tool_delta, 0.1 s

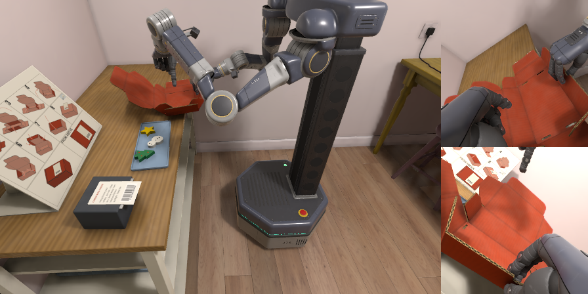R -113 508 1041, -46 89 -5, -88 -46 -14, 0, tips 14 39 124, 22 50 125, 7 51 124, -10 43 56, -22 42 51. L -192 364 878, 0 100 0, 30 0 -95, 72, tips 15 12 123, 15 -105 124, 7 -44 74, -10 -40 66, -21 -39 59. Base. Camera 1310, -1 63 78, 100 2 0

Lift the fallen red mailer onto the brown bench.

R501494507501501500500t501526489i497486493m498493496r500500500l501500500 L499494496500500499499t500500501i500500500m500500500r500500500l500500499 B500500500
